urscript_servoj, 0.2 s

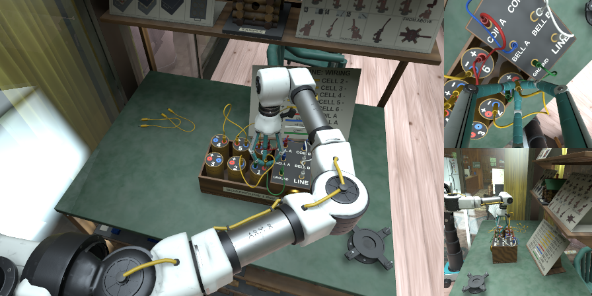R joints 92 62 -91 81 -89 99 14, 513 -395 197, -16 -3 -99, -98 -9 16, 7, tips 0 -12 199, 10 5 199, -6 3 200. Torso joints 450. Base. Camera -65 -389 992, 60 14 -78, 19 -98 -3
servoj([1.6020, 1.0809, -1.5944, 1.4112, -1.5460, 1.7305, 0.2363])
rq_move(244)
set_thumb([0.000, -0.012, 0.199])
set_index([0.010, 0.005, 0.199])
set_middle([-0.006, 0.003, 0.200])
set_torso([0.450])
set_base([0.000, 0.000, 0.0000])

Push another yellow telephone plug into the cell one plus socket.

servoj([1.5903, 1.0865, -1.5957, 1.4220, -1.5550, 1.7095, 0.2420])
rq_move(255)
set_thumb([0.000, -0.007, 0.198])
set_index([0.001, 0.000, 0.196])
set_middle([0.003, -0.002, 0.196])
